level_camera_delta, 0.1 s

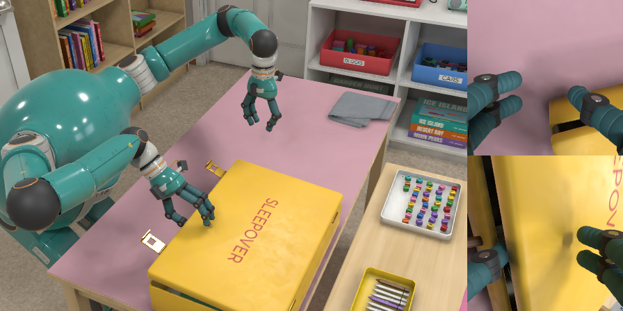R -97 855 949, 58 76 -28, 69 -65 -33, 54, tips 0 -36 145, 12 35 147, -12 35 147. L 66 799 1291, -1 100 0, 72 1 -70, 39, tips 0 28 146, 12 -28 147, -12 -27 146. Base. Camera 978, -1 58 82, 100 1 0

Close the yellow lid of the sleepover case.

R498502501500500500499t500502500i500500500m500500500 L500500500500500500499t500500500i500500500m500499500 B500500500
